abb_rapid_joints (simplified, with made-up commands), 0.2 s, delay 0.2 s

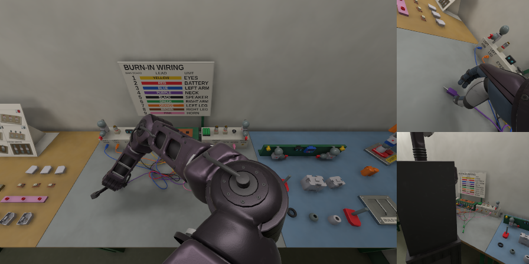R joints 75 23 -128 73 -147 47 -57, 572 -144 42, 4 9 -99, 91 -42 0, 25, tips 12 20 104, 20 58 105, 6 58 105, -8 34 55, -18 33 50. Torso joints 752. Base. Head -60 46. Camera 92 -72 714, 35 -60 -72, -87 -50 0
MoveAbsJ [74.7,23.2,-128.4,73.4,-147.1,46.5,-57.1], v10, fine, tool0;
g_MoveTo 25.2;
Set_thumb [12.4,20.4,104.2];
Set_index [19.9,58.1,104.9];
Set_middle [5.7,58.5,105.0];
Set_ring [-8.3,33.6,55.5];
Set_little [-17.9,33.1,50.1];
Set_torso [751.8];
Set_base [0.0,0.0,0.0];
Set_head [-59.9,46.1];

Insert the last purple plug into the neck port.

MoveAbsJ [68.7,21.4,-125.6,64.6,-149.5,41.3,-60.6], v200, fine, tool0;
g_MoveTo 26.1;
Set_thumb [12.5,20.5,104.2];
Set_index [19.9,58.2,104.9];
Set_middle [5.7,58.4,104.6];
Set_ring [-8.0,33.9,55.1];
Set_little [-17.2,33.0,49.3];
Set_base [0.0,0.1,0.0];
Set_head [-59.8,46.1];
